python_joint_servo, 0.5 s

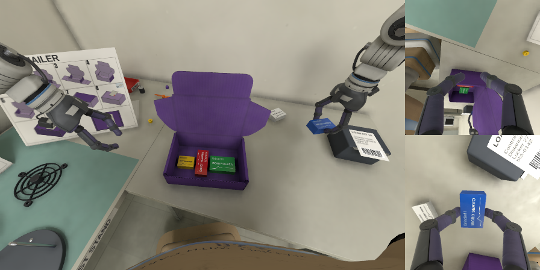R joints 132 55 -133 89 -81 21 -64, 393 -477 902, 0 0 -100, -100 -1 0, 39, tips 0 -28 146, 0 27 146. L joints 128 43 -120 108 -52 32 -17, 399 196 942, 0 -42 -91, 100 0 0, 30, tips 0 24 146, 0 -23 147. Torso joints 409. Base. Head -9 50. Camera 107 -13 1273, 63 -9 -77, -15 -99 0
right.servo_j([2.303, 0.964, -2.317, 1.546, -1.419, 0.367, -1.111])
right.gripper.move(0.039)
right.move_thumb(0.000, -0.028, 0.146)
right.move_index(0.000, 0.027, 0.146)
left.servo_j([2.236, 0.749, -2.093, 1.887, -0.903, 0.560, -0.294])
left.gripper.move(0.030)
left.move_thumb(0.000, 0.024, 0.146)
left.move_index(0.000, -0.023, 0.147)
torso.move(0.409)
base.move(0.000, 0.000, 0.000)
head.move(-0.150, 0.881)

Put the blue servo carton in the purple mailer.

right.servo_j([2.425, 0.914, -2.257, 2.070, -1.339, 0.397, -0.479])
right.gripper.move(0.024)
right.move_thumb(0.000, -0.012, 0.141)
right.move_index(0.000, 0.006, 0.139)
left.servo_j([2.237, 0.749, -2.093, 1.886, -0.903, 0.561, -0.294])
head.move(-0.148, 0.880)
